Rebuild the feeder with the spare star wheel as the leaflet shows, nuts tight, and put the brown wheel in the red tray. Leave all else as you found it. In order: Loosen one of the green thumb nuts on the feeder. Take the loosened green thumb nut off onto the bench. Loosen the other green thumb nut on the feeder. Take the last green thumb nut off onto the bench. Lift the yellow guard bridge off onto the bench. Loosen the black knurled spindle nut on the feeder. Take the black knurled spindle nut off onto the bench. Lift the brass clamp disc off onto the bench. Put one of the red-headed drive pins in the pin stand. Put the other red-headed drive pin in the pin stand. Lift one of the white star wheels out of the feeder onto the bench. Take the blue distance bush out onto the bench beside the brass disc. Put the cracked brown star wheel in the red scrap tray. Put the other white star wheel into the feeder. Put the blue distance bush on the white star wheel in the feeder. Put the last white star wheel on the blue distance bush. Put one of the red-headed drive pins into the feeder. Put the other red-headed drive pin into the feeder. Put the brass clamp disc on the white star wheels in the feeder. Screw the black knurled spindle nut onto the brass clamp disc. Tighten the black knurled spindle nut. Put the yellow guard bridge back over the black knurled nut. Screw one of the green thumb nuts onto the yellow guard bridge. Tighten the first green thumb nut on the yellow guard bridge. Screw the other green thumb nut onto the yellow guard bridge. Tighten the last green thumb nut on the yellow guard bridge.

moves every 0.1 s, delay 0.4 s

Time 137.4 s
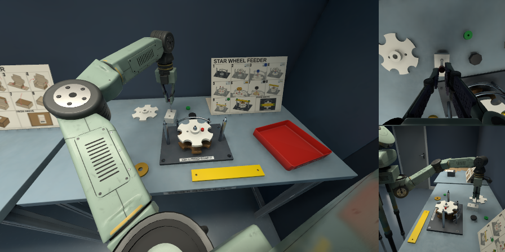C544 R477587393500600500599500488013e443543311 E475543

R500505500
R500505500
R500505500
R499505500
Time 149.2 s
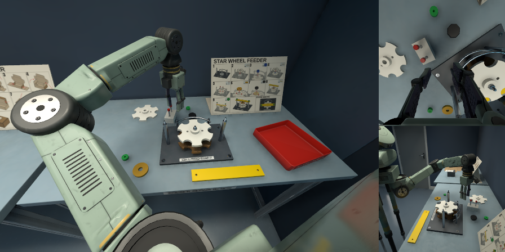C544 R488583372500600501581501441049e433545303 E475543

R520515474498525499500
R510526486499514499500
R503529496
R501522499
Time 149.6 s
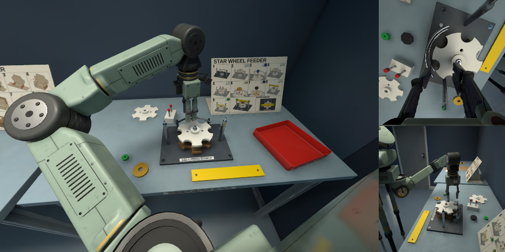C544 R503579351499600501531502405049e432546302 E475543

R500511500
R500504500
hold
hold
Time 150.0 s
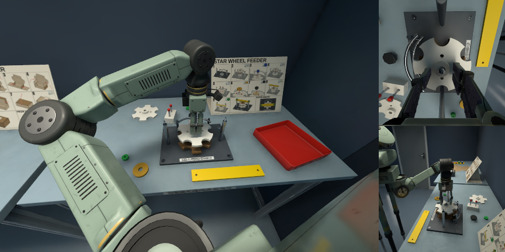C544 R508588344500600501507501400049e431551304 E475543

hold
R500500500500500500460
R500500500500500500460
R500500500500500500460
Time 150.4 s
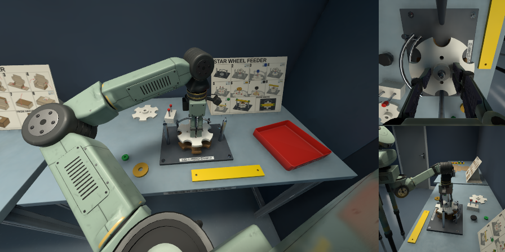C544 R508591344500600500507500400049e430553304 E475543

R500500500500500500460
R500500500499500500463
hold
R500500500500500500500
hold
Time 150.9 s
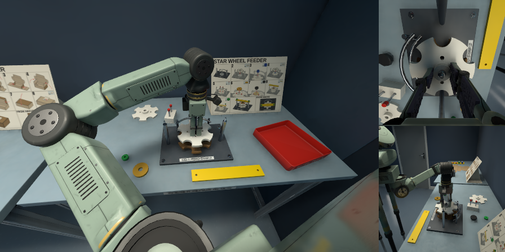C544 R508591344500600501508501400037e430553304 E475543

R500496500
R500487500
R500478500
R501475499
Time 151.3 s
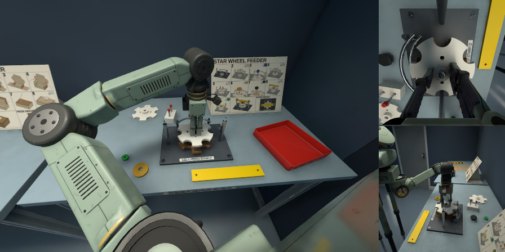C544 R508591344500600500507500400036e430553305 E475543

R499473500
R495468501
R486466504
R470470508e493490485
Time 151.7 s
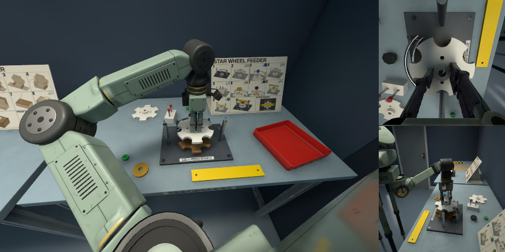C544 R508585344500600500508500400036e431551304 E475543

R455480512e486490475
R443491515e481498473
R437497516e481497469
R435500517e483498471
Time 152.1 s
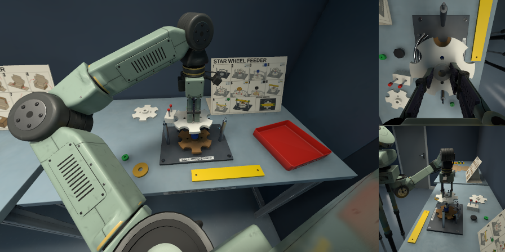C544 R504572345500600500507500400036e433545303 E475543

R437503516e485503477
R442512515e488502480
R450526513e488506482
R461542510e486518487
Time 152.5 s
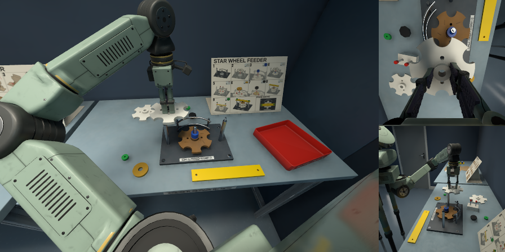C544 R480568352501600500507500400036e425543291 E475543

R468555509e484529491
R473560508e486527491
R477558506e490515488
R485549503e493511491
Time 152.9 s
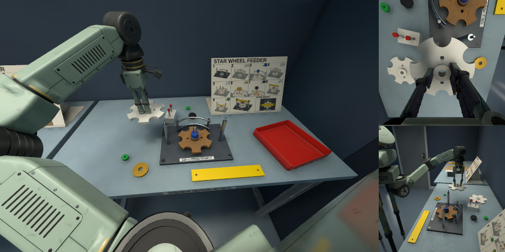C544 R457576358500600500508500400036e420545283 E475543

R493538502
R498524501
R500512500
hold
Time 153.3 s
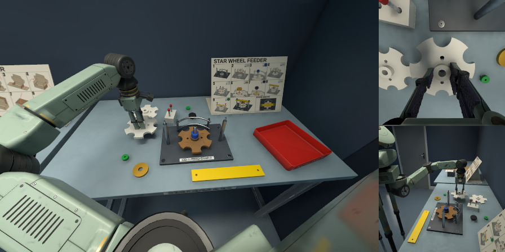C544 R446600360500600500508500400036e414555278 E475543

hold
hold
R500501500499500500510
R500501500499500500508
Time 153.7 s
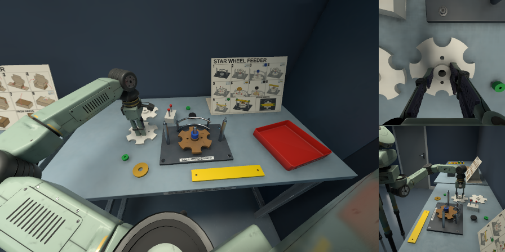C544 R445610361500600500508500400036e412559277 E475543

hold
hold
R500499500
R500493500
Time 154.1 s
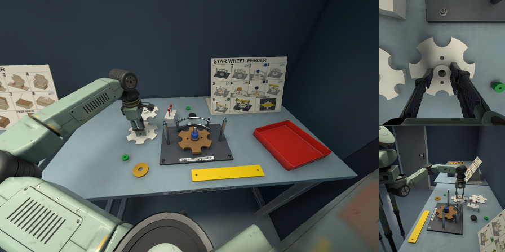C544 R445610361500600500508500400041e412559277 E475543

R501484500
R508473499
R517464499
R531461498
R544461497
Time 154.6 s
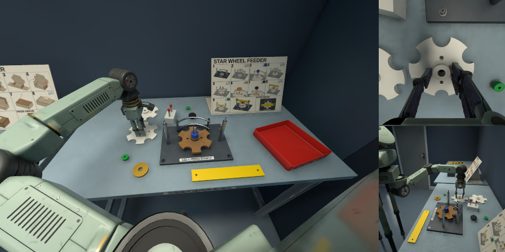C544 R445609361500600499508499400044e412559277 E475543

R552462496
R554465496500500500500
R558474495
R563484494
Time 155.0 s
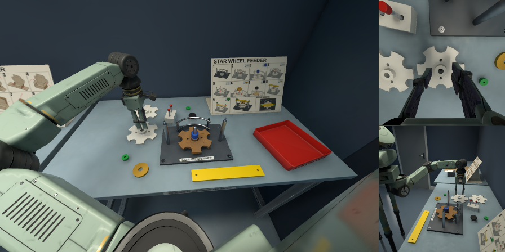C544 R452595360500600500508500400044e416551280 E475543

R562492486e518493522
R560495477e515500521
R551499472e512499515
R543503473
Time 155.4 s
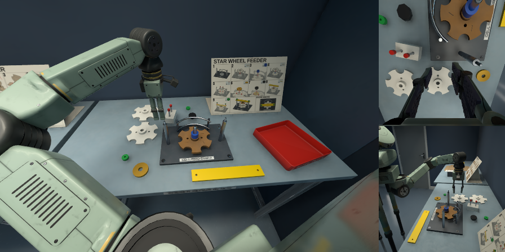C544 R475581358500600500508500400044e424541287 E475543

R531518480e504506511
R516534489e496526516
R505542496e492531513
R501539499
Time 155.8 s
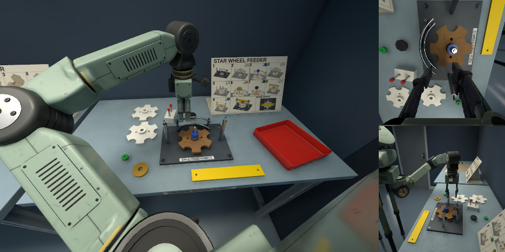C544 R499578350499600500508500400044e431538296 E475543

R500527499
R500515500
R500508500
hold
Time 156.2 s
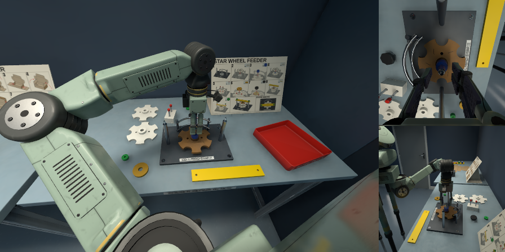C544 R509590344500600500508500400044e431545301 E475543

hold
hold
R500500500500500500460
R500500500500500500460
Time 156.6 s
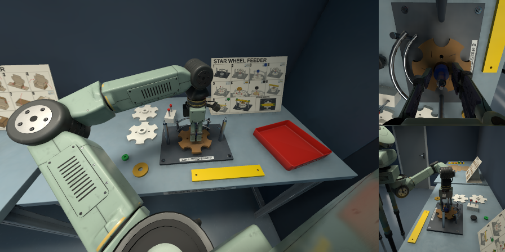C544 R509598344500600500508500400044e430549302 E475543

R500500500500500500460
R500500500500500500461
hold
hold
hold
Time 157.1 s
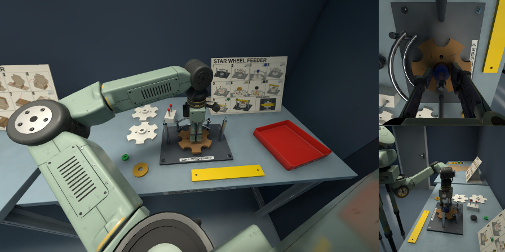C544 R509598344500600500508500400038e430549302 E475543

hold
R500496500
R500488500
R500480499
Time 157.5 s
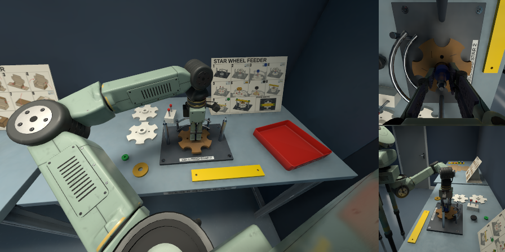C544 R509598344500600500508500400030e430549302 E475543

R500477499
R500477499
R500478499
R499477499
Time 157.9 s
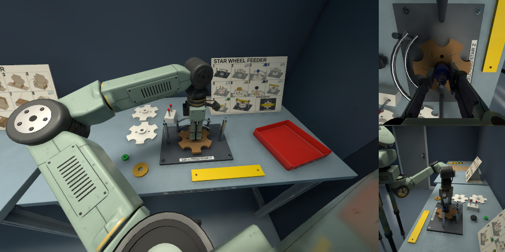C544 R509596344500600500508500400030e430548302 E475543

R497474498
R489473494
R477476486
R464480478
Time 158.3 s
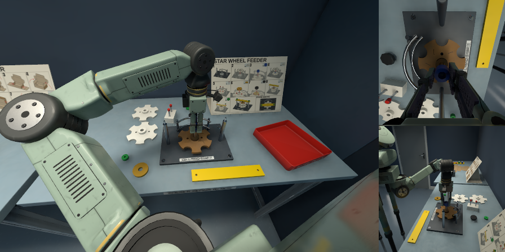C544 R508587344500600500508500400030e431544301 E475543

R453484472
R448491469
R446501468e471508443
R447512469e475504434
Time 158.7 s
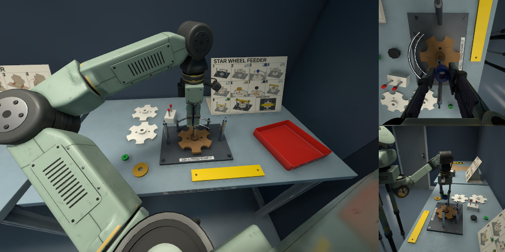C544 R504576341500600500508500400030e430541296 E475543

R450522470e480509435
R452530471e485511433
R453533472e493507430
R454533472e498509433
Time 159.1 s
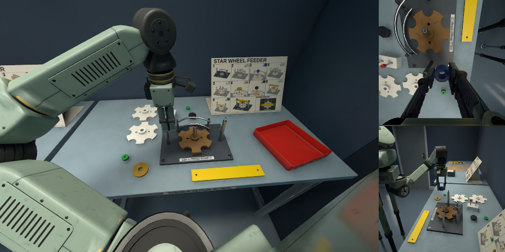C544 R483572329501600501508501400030e417545276 E475543

R455532472e503510436
R454533473e505515442
R456535474e510511446
R464535478e509513457
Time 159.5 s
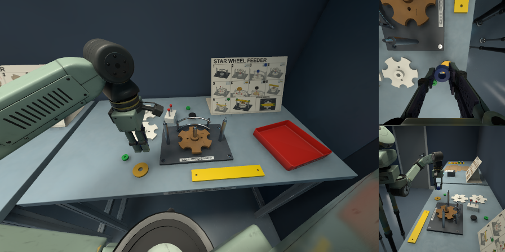C544 R462584316500600500508500400030e410549247 E475543

R477534485e504518474
R489530494e500516489
R496521498
R500511500
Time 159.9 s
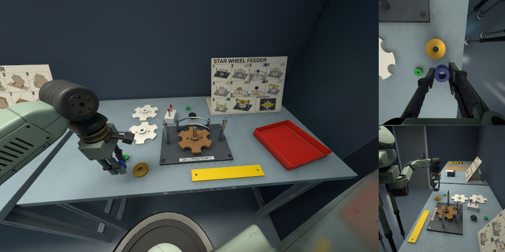C544 R443598305501600500508500400030e412555221 E475543

hold
hold
hold
R500501500500500500519
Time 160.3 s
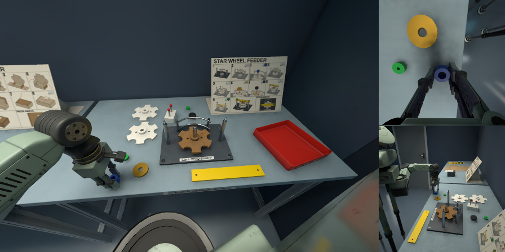C544 R436611301500600500508500400030e413561214 E475543

hold
hold
hold
hold
hold
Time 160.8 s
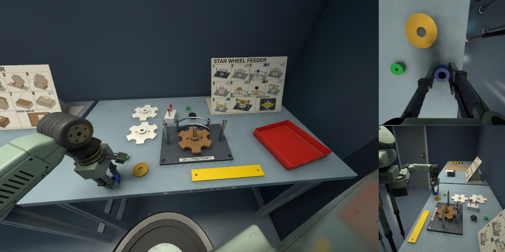C544 R436611301500600500508500400030e413561214 E475543

R500496500
R500489500
R501481501
R503475503
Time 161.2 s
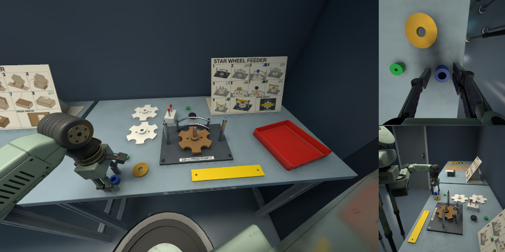C544 R436612301500600500508500400049e413561214 E475543

R511470507
R525467515
R537467523
R545466528
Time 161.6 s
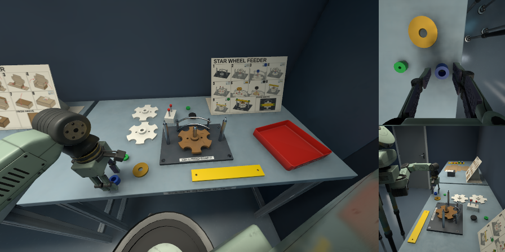C544 R436607301500600500508500400049e414559214 E475543

R548468529
R548469529e503476554
R548469529e503486561
R549469530e507488564
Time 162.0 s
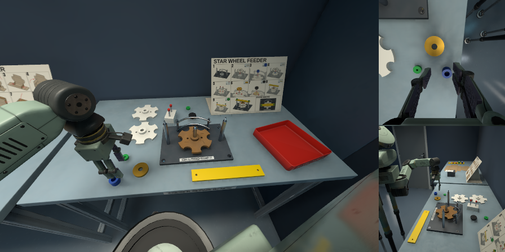C544 R446594307500600500508500400049e413549224 E475543

R550474530e511492566
R553480532e515499572
R553492532e521499567
R555503533e525503566
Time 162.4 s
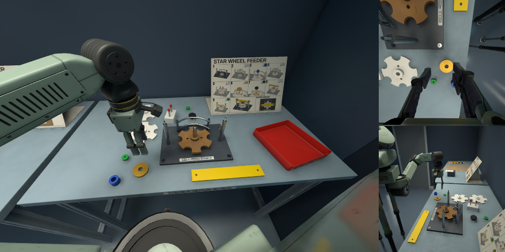C544 R466580319499600500508500400049e415538247 E475543

R551513531e526506558
R545522527e524507547
R532532520e514520539
R517545511e501531527
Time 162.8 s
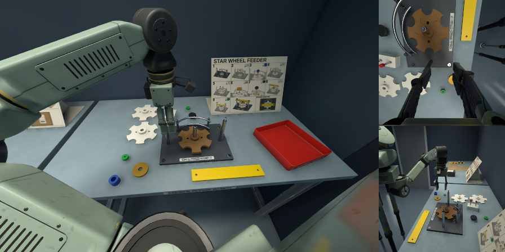C544 R488571332500600499508499400049e422535276 E475543

R506553505e493531514
R501547501
R500536499
R499522500
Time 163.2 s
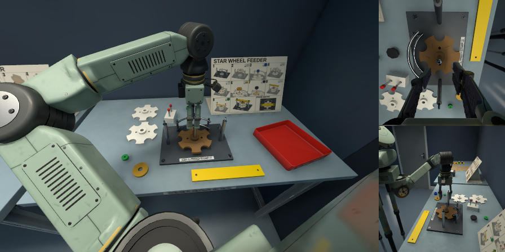C544 R507580343499600499508499400049e432539298 E475543

R499512500
hold
hold
hold
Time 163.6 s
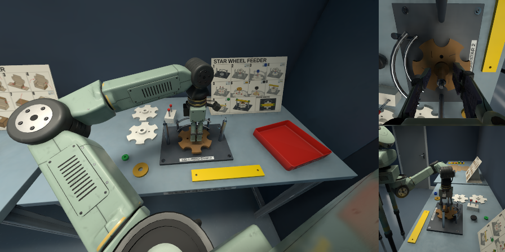C544 R509599344500600500508500400049e430549302 E475543

R500500501500500500460
R500500501500500500460
R500500500500500500460
R500500500500500500460
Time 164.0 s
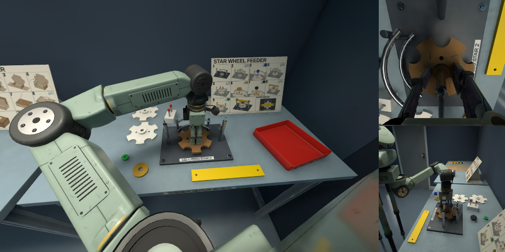C544 R508602344500600500508500400049e429551302 E475543

R500500500500500500490
R500500500500500500490
R500500500500500500490
hold
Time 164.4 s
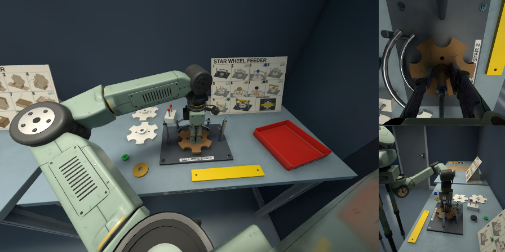C544 R508602344500600500508500400037e429551302 E475543

R500496500
R500487500
R500479500
R500475499
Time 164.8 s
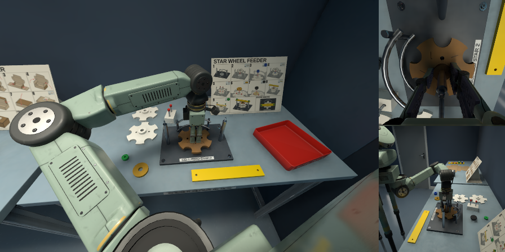C544 R508602344500600500508500400036e429551302 E475543

R500475500
R500476500
R500476500
R500476499
